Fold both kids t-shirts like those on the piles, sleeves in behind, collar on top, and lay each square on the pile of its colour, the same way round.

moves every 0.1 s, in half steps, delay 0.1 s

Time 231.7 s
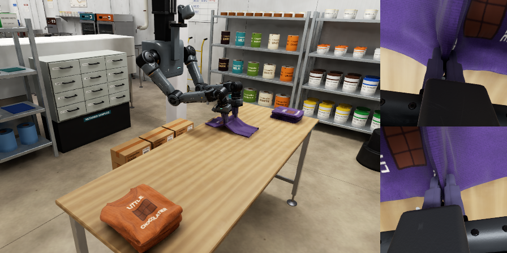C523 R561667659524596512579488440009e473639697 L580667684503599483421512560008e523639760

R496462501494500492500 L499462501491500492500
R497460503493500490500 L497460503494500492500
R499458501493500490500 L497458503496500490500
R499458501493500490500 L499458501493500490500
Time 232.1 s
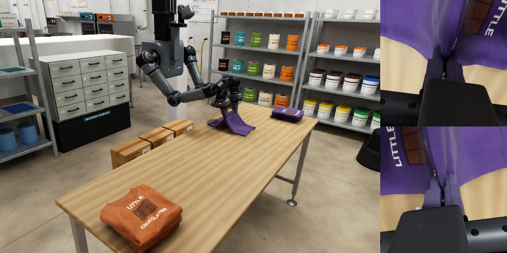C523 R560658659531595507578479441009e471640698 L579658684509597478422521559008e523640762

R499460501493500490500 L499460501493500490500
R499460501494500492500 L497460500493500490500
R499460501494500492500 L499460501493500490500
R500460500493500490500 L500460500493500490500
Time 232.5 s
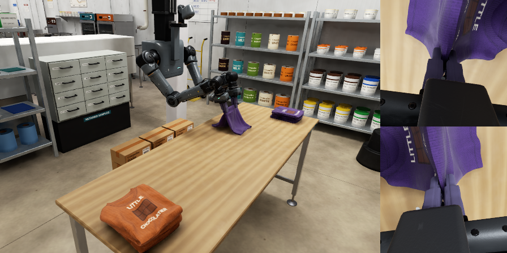C523 R560649660538593502576470442009e470641698 L579649685517595472424530558008e523641764

R500462500493500490500 L500462500493500490500
R500462500491500489500e493504490 L500462500493500490500
R501462499490500487500 L501462499491500489500
R503462497490500487500 L503460497490500487500
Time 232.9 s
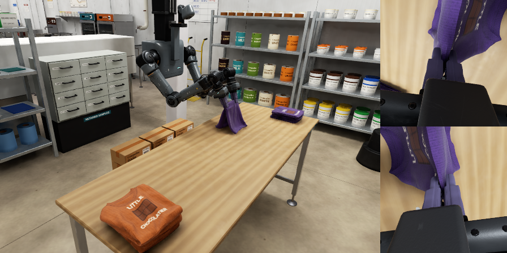C523 R560640660545589497573461444009e469642697 L579640685524591467427539556008e524642765

R506460497490500487500 L504460496490500487500
R506460497491500486500 L507460496488500486500
R506458494490500485500 L507460496488500486500
R507460496490500487500 L507460496490500487500
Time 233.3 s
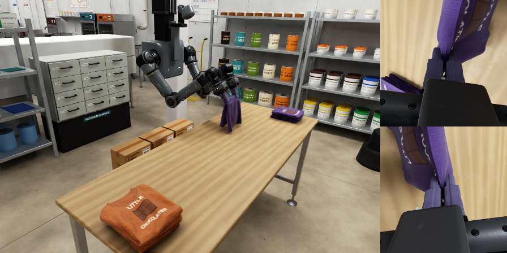C523 R561631659554584490569450448008e469642696 L580631684533586460431551552008e526642766

R508462494490500487500 L508460494490500487500
R510462493490500485500 L508462494491500486500
R508464494491500486500 L508466494491500486500
R506468494490500487500 L507468496488500486500
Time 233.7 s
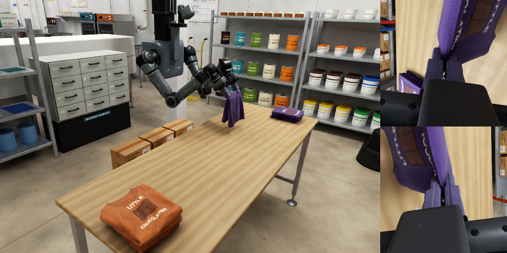C523 R562622658562577483563439452008e468642695 L581623683541579454437561548008e529641767

R506468494488500486500 L507470496488500486500
R504474496490500487500 L506472494490500487500
R506478497491500486500 L504476496490500487500
R504486499493500490500 L503486497493500490500
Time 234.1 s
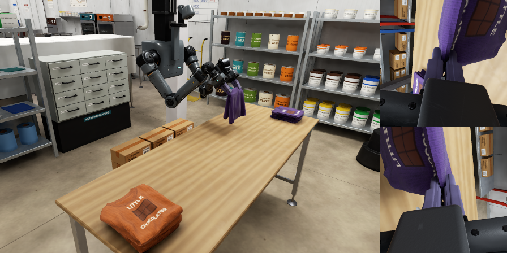C523 R563615657569569478556429457008e467642694 L583616682549570448444571543008e532641770

L500496500
hold
hold
hold
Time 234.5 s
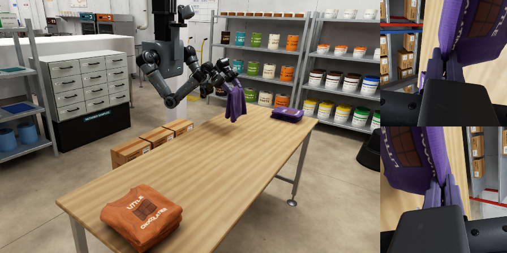C523 R564614656572565476553426460008e466643693 L583614681552566446447575540008e533641772

R500500500
hold
hold
hold
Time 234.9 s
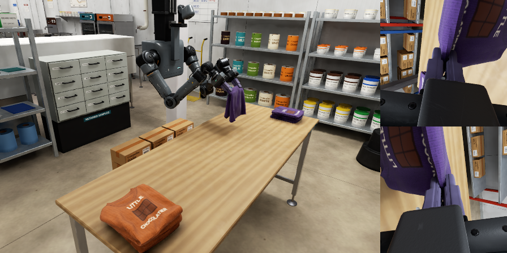C523 R564614656572565476553426460008e466643694 L583614681552566446447574540008e533641772

hold
hold
hold
hold
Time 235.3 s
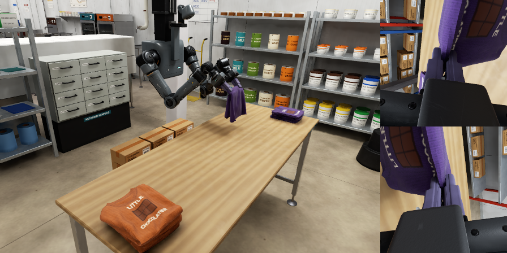C523 R564614656572565476553426460008e466643694 L583614681552566446447574540008e533641772

hold
hold
B500504501
B500514505
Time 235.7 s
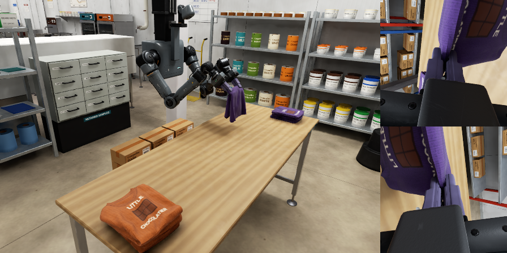C523 R564614656572565476553426460008e466643694 L583614681552566446447574540008e533641772

B501528510
B502542515
L507498507 B502552518
B501556520
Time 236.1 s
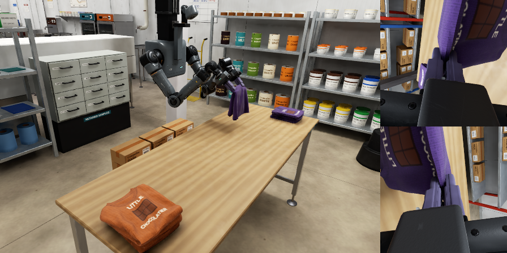C523 R571614665572565477554426461008e476643703 L590614690553566447446574539008e540641783

B501556520
B501551518
B501543515
B501531511
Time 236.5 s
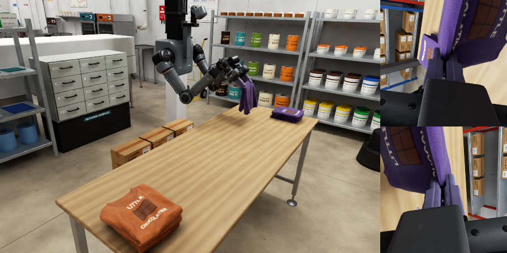C523 R595614696574565482557426465008e494643724 L612614723556566450443574535008e554641808

B501516506
B501508503
B503515504
B505530507
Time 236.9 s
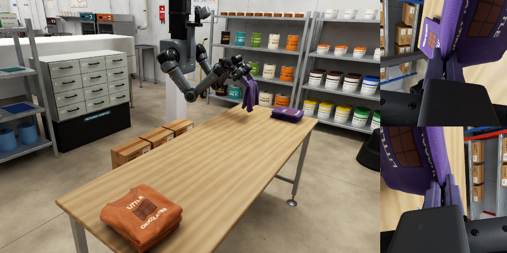C523 R603614707574565484558426466008e502643732 L619614734557566452443574534008e559641818

B507543511
B507547512
B506541510
B504523506
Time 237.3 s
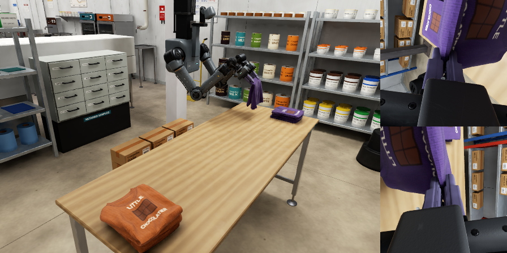C523 R617614724575565486558426468008e514643746 L632614751559566454442575532008e569641833

hold
hold
hold
hold
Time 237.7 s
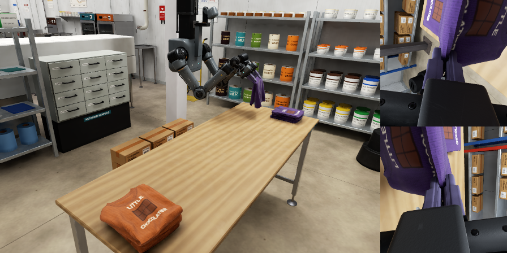C523 R621614728575565486559426468008e519643751 L636614756559566454441574532008e573641839

hold
hold
hold
L500500500
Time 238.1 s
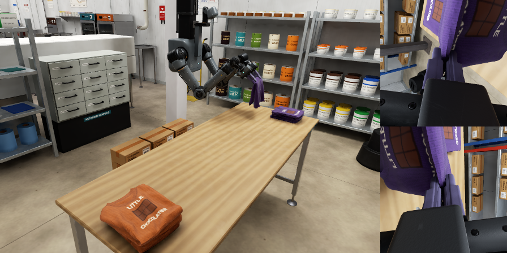C523 R621614729575565487559426468008e519643751 L636614757559566454441574532008e573641839

hold
hold
hold
hold
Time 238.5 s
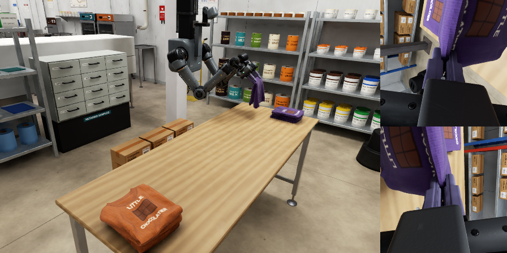C523 R621614729575565487559426468008e519643751 L636614757559566454441574532008e573641839

hold
hold
hold
hold
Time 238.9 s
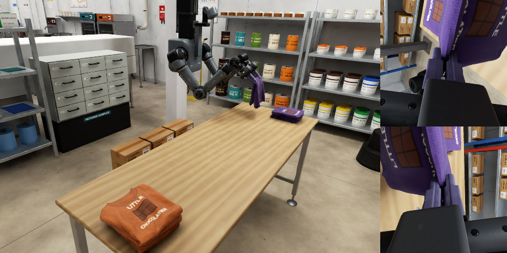C523 R621614729575565487559426468008e519643751 L636614757559566454441574532008e573641839

hold
hold
hold
hold
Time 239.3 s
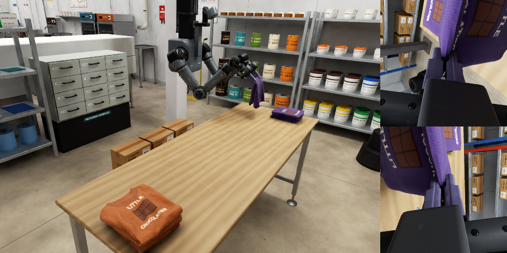C523 R621614729575565487559426468008e519643751 L636614757559566454441574532008e573641839

hold
hold
hold
hold
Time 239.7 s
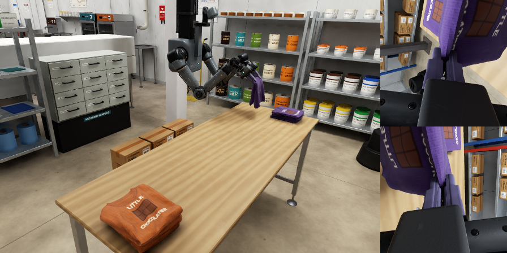C523 R621614729575565487559426468008e519643751 L636614757559566454441574532008e573641839

hold
hold
hold
hold
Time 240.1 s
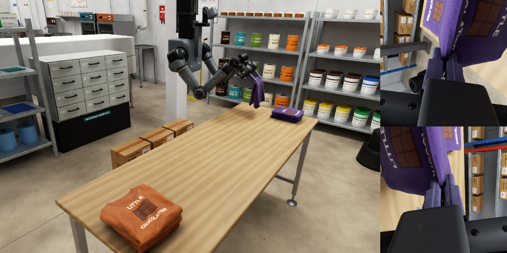C523 R621614729575565487559426468008e519643751 L636614757559566454441574532008e573641839

hold
R506502506499502499500 L507502504499502499500
R513504513499504499500 L516504510499504499500
R516506515499504499500 L520506514499504499500
R520506517499504496500 L524506515499504496500
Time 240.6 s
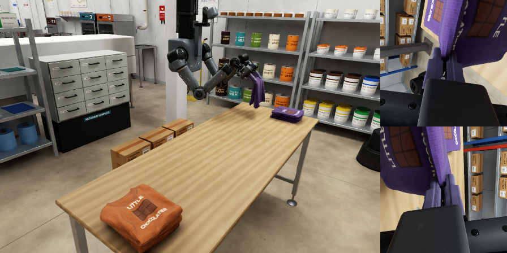C523 R622614730575564485558425468008e518643749 L638614758559566453442575532008e571642838

R522508518499506496500 L526506517499506496500
R522508521 L526508519499506499500
R522508521499504499500 L527508518499504499500
R523506522499506496500 L529506519499504496500
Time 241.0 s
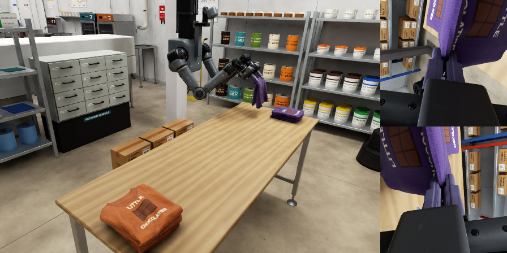C523 R627616734576563482555424467008e518642744 L643616761558564450445576534008e566644836

R524508521 L529506519499504496500
R523508519499504499500 L527508518499504499500
R523508519499506499500 L529508517497504497500
R520508517499504496500 L527508512499506496500
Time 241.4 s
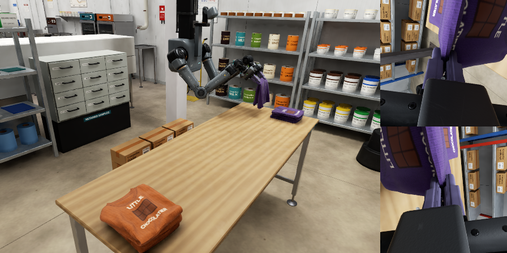C523 R632618739576561478553422465008e520639739 L650618766557562447447578535008e563644832

R519510515499504496500 L524510510
R517510511499504499500 L521508507499504499500
R514510505499504499500 L518508504497506497500
R511510500500504497500 L514510500
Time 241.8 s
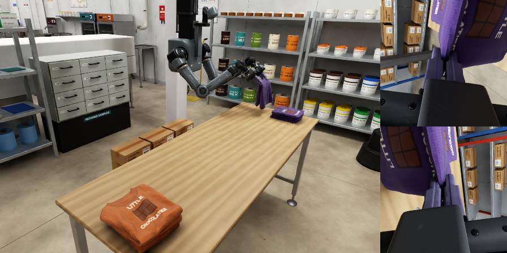C523 R636619742576559475550421464008e522637736 L655620768557561445450579536008e560643828

R508512497499502499500 L510512496499502499500
R508514494499502499500 L511514494
R510514493 L513514493500500497500
R510514493499500499500 L510514493
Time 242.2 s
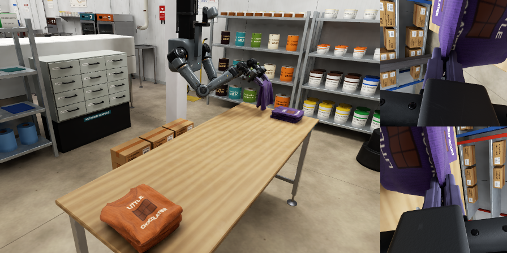C523 R639622742576558472548420464008e523636735 L658623767556560442452580536008e559642826

R511514491 L510514493499500499500
R513514490499500499500 L511514491
R515510490 L514510488499500499500
R517508488499500499500 L517508488499500499500
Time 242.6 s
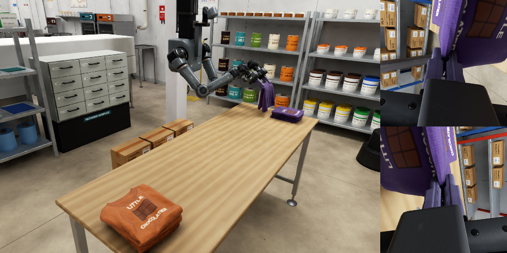C523 R641626740577557472547419464008e522636735 L661626765556559442453581536008e560643827

R518506487 L521506487497500497500
R520508486500500497500 L521506484
R521506484499500496500 L521506484
R524506481 L524506484499500499500
